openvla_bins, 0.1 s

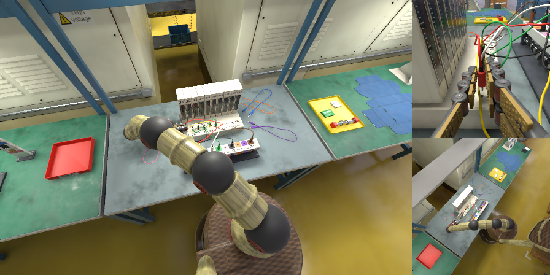R -130 -61 975, 94 -12 30, 27 82 -50, 12. Base. Camera 921, 1 -52 -86

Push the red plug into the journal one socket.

128 130 129 128 128 128 14 128 128 128
